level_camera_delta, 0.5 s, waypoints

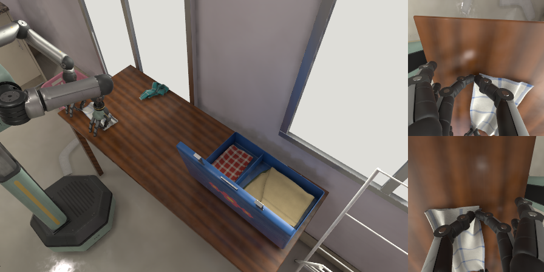R -602 1427 1140, -9 99 -11, -66 -14 -74, 0, tips 0 -11 145, 23 78 145, 0 5 147, -23 78 145. L -780 1429 1288, -3 99 -15, 66 13 74, 0, tips 0 6 146, 23 -78 145, 0 -9 148, -23 -78 145. Base. Camera 1452, 0 80 60, 100 0 0

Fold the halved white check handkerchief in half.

R499499500499500501500t500496499i500517490m500504498r500514492 L500498499499501501500t500507498i500483491m500500496r500486492 B500500500
